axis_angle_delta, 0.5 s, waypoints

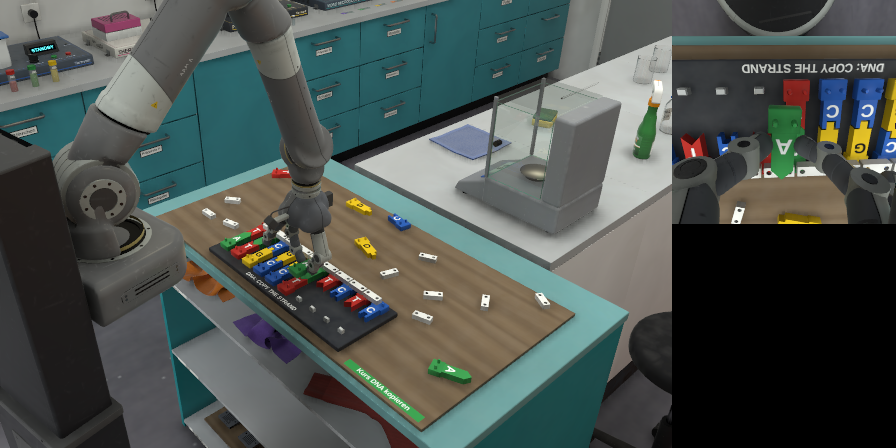R 463 -87 96, 2 5 -100, 23 97 5, 20, tips 0 -23 176, 30 111 168, 0 20 178, -30 110 167. Base. Camera -447 -903 945, 66 53 -53, 63 -78 0

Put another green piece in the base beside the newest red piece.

position: -2.5 -2.3 -2.6; rotation: -0.03 0.14 0.99 3.1; gripper: 0.6; thumb: 0.0 0.4 -0.1; index: 0.0 0.0 0.0; middle: 0.0 -0.6 -0.2
base: 0.0 0.0 0.0
